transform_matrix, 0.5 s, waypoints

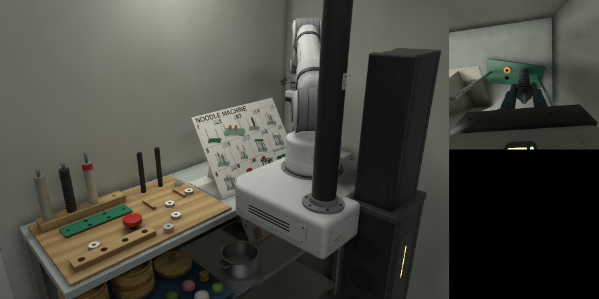R 522 -534 153, 0 0 -100, -4 -100 0, 29. Base. Camera -465 773 594, 70 -62 -35, -67 -74 -3
matrix: 0.999 -0.041 0.002 0.522 -0.041 -0.999 -0.004 -0.534 0.002 0.004 -1.000 0.153; gripper: 0.029
base: 0.000 0.000 0.000

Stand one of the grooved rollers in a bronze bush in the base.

matrix: 0.999 -0.040 0.001 0.522 -0.040 -0.999 -0.005 -0.533 0.001 0.005 -1.000 0.152; gripper: 0.044
base: 0.000 0.000 -0.001
